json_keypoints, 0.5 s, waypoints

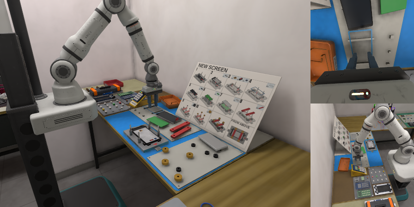R 492 -114 857, 0 0 -100, -100 0 0, 32. Base. Camera -90 -1068 1305, 49 79 -37, 84 -54 -3
{"arm": {"points": [492.0, -114.0, 976.6, 517.9, -113.8, 856.7, 466.1, -114.0, 856.6]}, "base": [0.0, 0.0, 0.000]}

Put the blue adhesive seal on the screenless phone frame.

{"arm": {"points": [491.9, -114.0, 964.6, 517.9, -113.8, 844.7, 466.1, -113.9, 844.6]}, "base": [-0.1, 0.0, -0.001]}
